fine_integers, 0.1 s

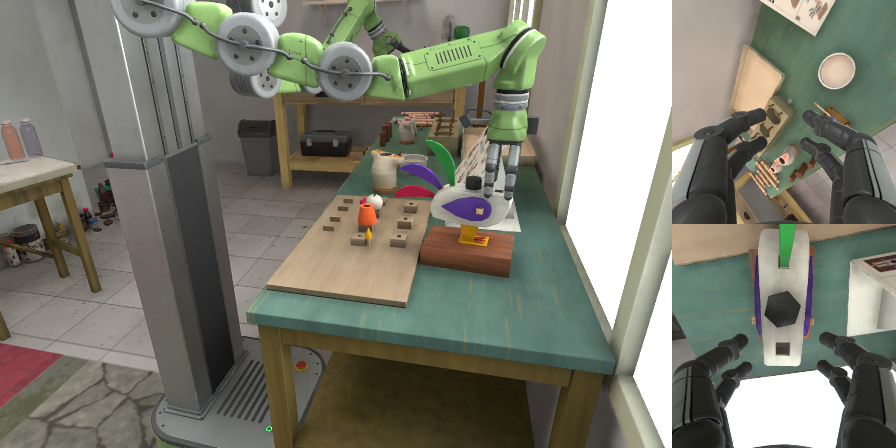R 677 -15 179, 0 0 -100, 12 99 0, 79, tips 19 -48 146, 18 48 147, -18 48 147, -18 -48 146. L 387 626 320, 49 30 -82, -70 -43 -57, 40, tips 18 28 146, 18 -28 147, -18 -28 146, -18 28 146. Base. Camera 611 -917 490, -27 87 -41, 96 28 -4
67743,-1533,17937,-1934,-31342,44,7935,1878,-4764,14637,1842,4771,14669,-1842,4772,14694,-1842,-4751,14649,38723,62593,32046,-22566,12552,-3968,3970,1830,2789,14634,1842,-2781,14671,-1842,-2772,14614,-1842,2811,14642,0,0,0

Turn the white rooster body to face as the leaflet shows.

67620,-1703,16031,-2342,-31303,62,7952,1876,-4786,14637,1842,4763,14665,-1842,4803,14693,-1842,-4782,14649,38723,62578,32056,-22566,12555,-3961,4005,1830,2797,14632,1842,-2837,14662,-1842,-2782,14608,-1842,2821,14637,-2,8,3
